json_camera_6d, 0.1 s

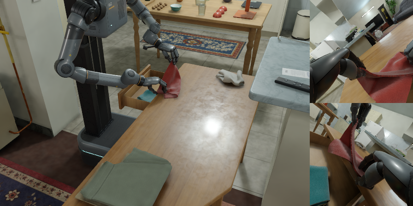R 27 -71 1733, 44 70 57, 87 -48 -8, 27, tips 19 27 122, 26 70 124, 6 72 124, -15 72 121. L 114 -250 1796, 39 86 32, -77 12 63, 0, tips 16 -39 124, 24 -53 126, 6 -51 126, -13 -48 121. Base. Camera 1657, -1 -82 -57
{"right": {"position": [0.027, -0.071, 1.733], "rotation": [-0.218, -0.531, 0.819, 0.871, -0.484, -0.082], "gripper": 0.027, "thumb": [0.019, 0.027, 0.122], "index": [0.026, 0.070, 0.124], "middle": [0.006, 0.072, 0.124], "ring": [-0.015, 0.072, 0.121]}, "left": {"position": [0.114, -0.250, 1.796], "rotation": [-0.509, 0.492, -0.707, -0.766, 0.117, 0.633], "gripper": 0.000, "thumb": [0.016, -0.039, 0.124], "index": [0.024, -0.053, 0.126], "middle": [0.006, -0.051, 0.126], "ring": [-0.013, -0.048, 0.121]}, "base": [0.000, 0.000, 0.000]}

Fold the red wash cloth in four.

{"right": {"position": [0.026, -0.068, 1.733], "rotation": [-0.218, -0.532, 0.818, 0.852, -0.513, -0.107], "gripper": 0.036, "thumb": [0.017, 0.021, 0.123], "index": [0.026, 0.072, 0.125], "middle": [0.006, 0.072, 0.125], "ring": [-0.015, 0.070, 0.121]}, "left": {"position": [0.115, -0.250, 1.796], "rotation": [-0.508, 0.492, -0.707, -0.766, 0.116, 0.632], "gripper": 0.000, "thumb": [0.022, -0.076, 0.105], "index": [0.022, -0.032, 0.115], "middle": [0.006, -0.039, 0.119], "ring": [-0.013, -0.048, 0.121]}, "base": [0.000, 0.000, 0.000]}
